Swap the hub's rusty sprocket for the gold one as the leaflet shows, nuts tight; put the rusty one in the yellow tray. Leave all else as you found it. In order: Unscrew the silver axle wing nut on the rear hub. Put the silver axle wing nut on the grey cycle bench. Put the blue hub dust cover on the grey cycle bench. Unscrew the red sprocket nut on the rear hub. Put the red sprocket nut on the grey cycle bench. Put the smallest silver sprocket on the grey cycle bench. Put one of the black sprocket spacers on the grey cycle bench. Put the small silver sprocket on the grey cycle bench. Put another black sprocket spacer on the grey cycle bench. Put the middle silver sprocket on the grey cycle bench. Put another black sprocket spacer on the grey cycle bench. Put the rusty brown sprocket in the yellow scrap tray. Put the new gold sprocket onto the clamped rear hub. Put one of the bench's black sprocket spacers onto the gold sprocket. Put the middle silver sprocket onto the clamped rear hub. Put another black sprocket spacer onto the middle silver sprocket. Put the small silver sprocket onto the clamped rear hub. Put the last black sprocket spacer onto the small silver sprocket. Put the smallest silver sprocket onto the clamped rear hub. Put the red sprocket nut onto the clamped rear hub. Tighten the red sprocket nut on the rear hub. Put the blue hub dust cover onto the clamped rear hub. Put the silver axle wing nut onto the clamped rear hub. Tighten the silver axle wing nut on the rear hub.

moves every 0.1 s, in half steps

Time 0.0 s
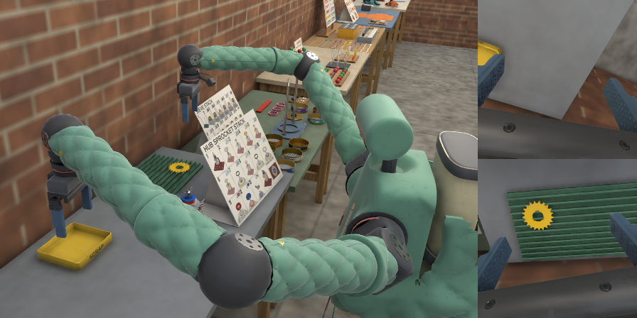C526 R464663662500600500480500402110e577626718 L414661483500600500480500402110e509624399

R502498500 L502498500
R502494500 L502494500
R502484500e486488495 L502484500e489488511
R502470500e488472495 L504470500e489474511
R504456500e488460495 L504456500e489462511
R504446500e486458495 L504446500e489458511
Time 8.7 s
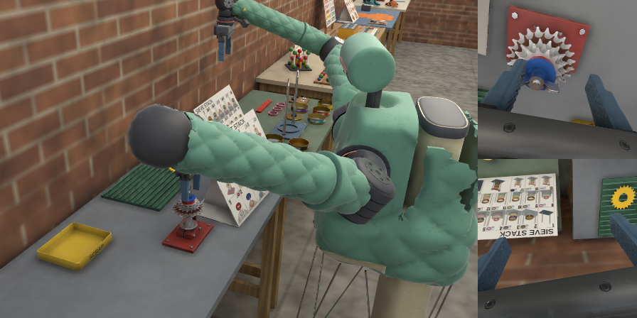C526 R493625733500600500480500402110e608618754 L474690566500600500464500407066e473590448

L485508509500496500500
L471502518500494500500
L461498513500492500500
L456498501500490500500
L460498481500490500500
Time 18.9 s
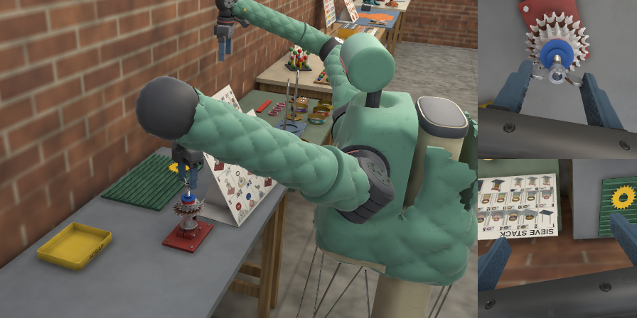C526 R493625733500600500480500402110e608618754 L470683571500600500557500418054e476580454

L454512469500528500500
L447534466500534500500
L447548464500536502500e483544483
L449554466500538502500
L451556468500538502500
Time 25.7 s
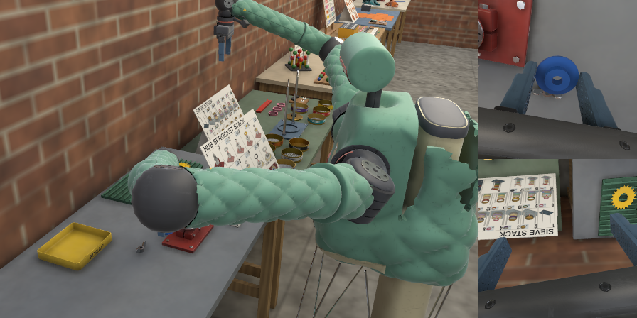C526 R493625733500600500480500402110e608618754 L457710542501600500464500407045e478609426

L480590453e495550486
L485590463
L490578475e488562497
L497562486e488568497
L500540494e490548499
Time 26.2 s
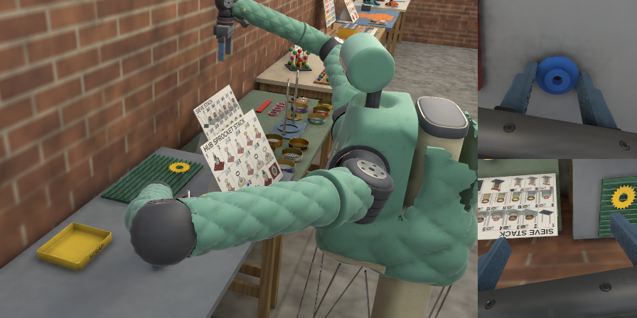C526 R493625733500600500480500402110e608618754 L454730535501600499464500407045e477623422

L502522498500500502511
L502506500
hold
L502498498
hold
hold
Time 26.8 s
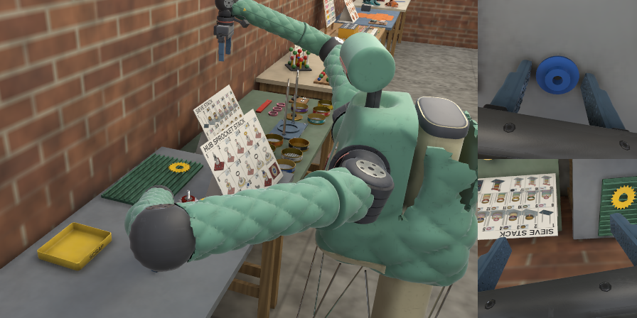C526 R493625733500600500480500402110e608618754 L454732535500600499464499407056e477626422

L502486498
L502472498500502500500
L510448501500510500500
L521428508500522500497
L536416519500530500500e501460512
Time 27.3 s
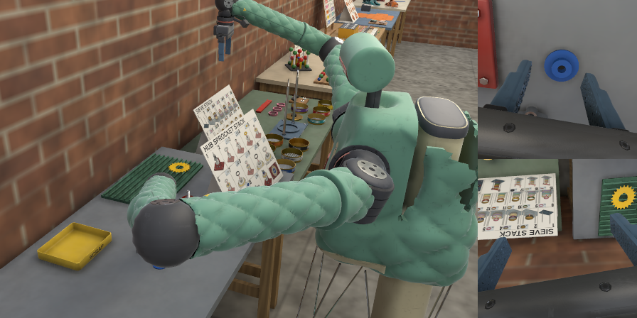C526 R493625733500600500480500402110e608618754 L456723536500600500456500410056e479622420

L547414533500536500500e495452518
L551416544500540500500e486456533
L552422552500540498500e479460544
L547428563500538498500e472458558
L539432571500538500500e467460569
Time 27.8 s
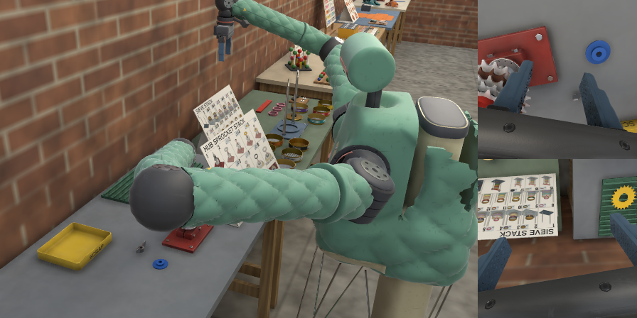C526 R493625733500600500480500402110e608618754 L469700550500600500426499432053e476610428

L530438582500540500500e460462583
L521448589500540500500e457468591
L506468582500534498500e458484587
L497490566502526498500e465498573
L495516540502518500500
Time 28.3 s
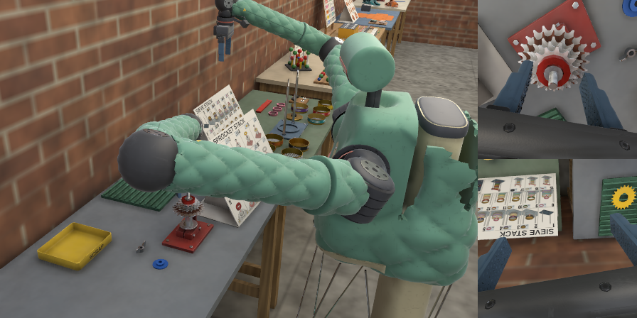C526 R493625733500600500480500402110e608618754 L471692571500600499410500457053e467603448

L499532516502512502500
L502532502
L502520498
L502510498500500500500
hold
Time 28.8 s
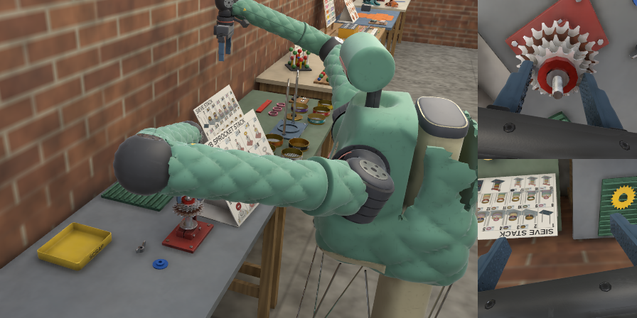C526 R493625733500600500480500402110e608618754 L471698572500600500408500461053e465606451

hold
L502498498500500500479
hold
hold
hold
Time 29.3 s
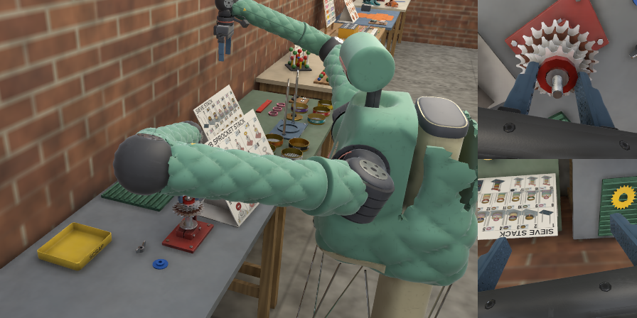C526 R493625733500600500480500402110e608618754 L471698572500600500408500461041e465606451

hold
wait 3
L502496498500460500500
L502496498500418500500e499490512
L502496498500400500500
L502496498500400500500e499484514
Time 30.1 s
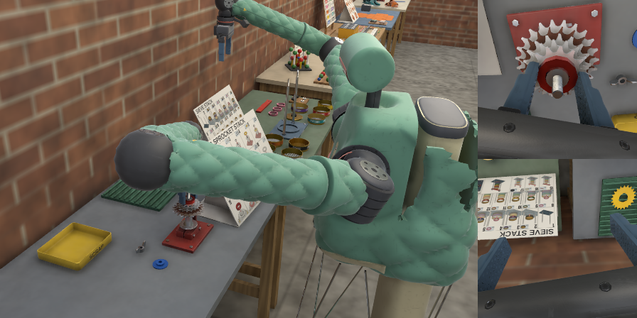C526 R493625733500600500480500402110e608618754 L471698572500600499442500418041e465604452

L502496498500400500500
L502496498500404500510e499484514
L502496498500438500500
hold
hold
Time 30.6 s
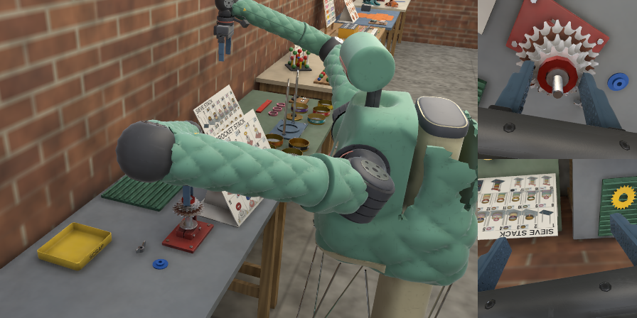C526 R493625733500600500480500402110e608618754 L471698572500600499493499400051e466600453

L502498496
L501498490
L499498486
L483498487
L469498490
L462498481
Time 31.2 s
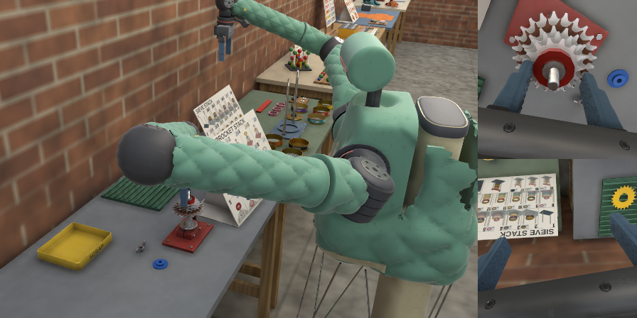C526 R493625733500600500480500402110e608618754 L468698571501600500493500400053e466602451

L468498468
L483498455e512502471
L498498450
L515498455
L525496464
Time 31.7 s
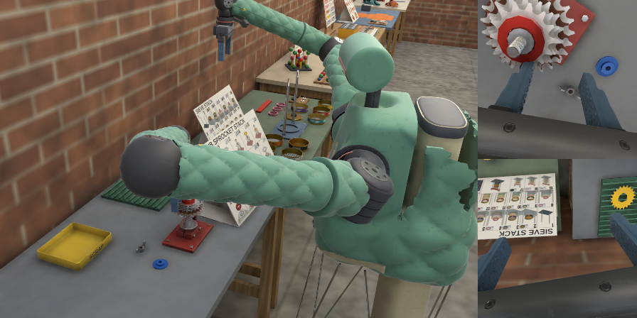C526 R493625732500600500480500402110e608618754 L463698561500600500494500400050e471603442

L538498477
L545498489
L548498496
L546498503
L539498515e488496523
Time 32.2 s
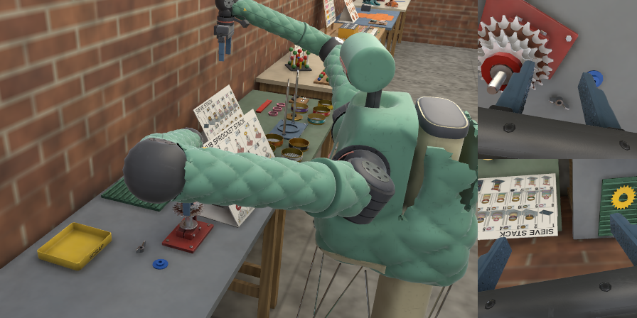C526 R493625733500600500480500402110e608618754 L473698558500600499493499400050e472602439

L532498526e483492537
L521498537502500500500e479492546
L507498542
L493498541
L478498534
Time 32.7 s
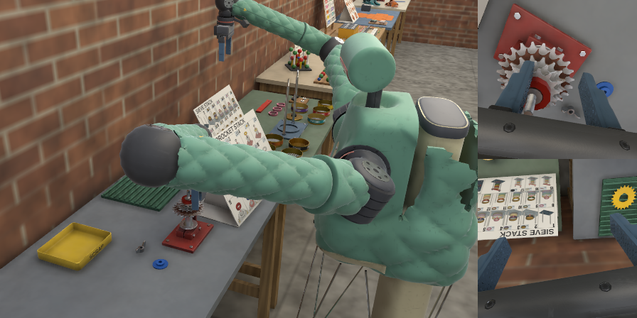C526 R493625733500600500480500402110e608618754 L478698566500600499493499400050e468600449

L465498521
L461498509
L472498500
hold
hold
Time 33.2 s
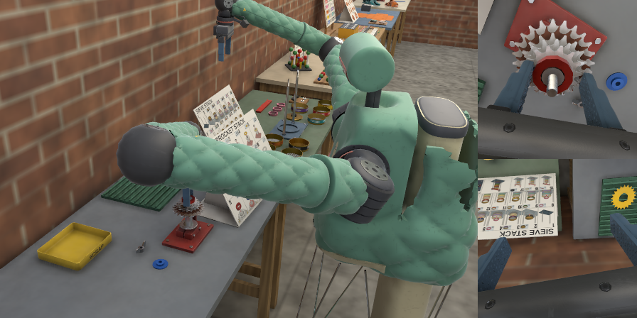C526 R493625733500600500480500402110e608618754 L471698571501600500493500400052e467601451

hold
L483496493
L467496490
L462496481e500504496
L470498468
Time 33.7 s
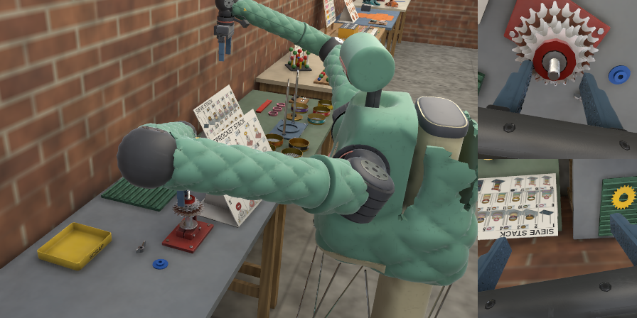C526 R493625733500600500480500402110e608618754 L466698570500600501493501400053e467602449

L485498457
L498498452
L515498455
L525496464
L538496475
